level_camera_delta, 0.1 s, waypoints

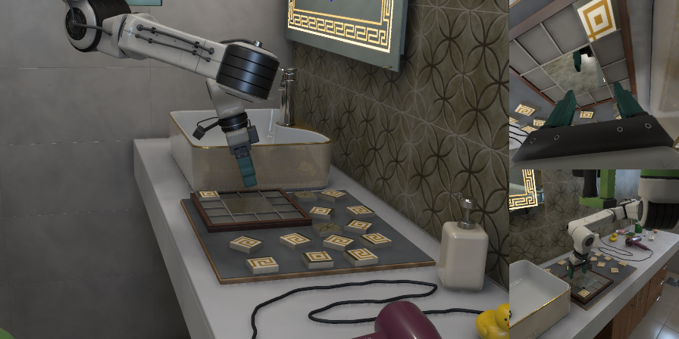R -1 459 1567, 29 96 1, -4 0 100, 70. Base. Camera 1349, 1 27 96, 100 -3 0

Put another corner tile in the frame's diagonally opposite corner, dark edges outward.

R529500493500497500500 B500500500
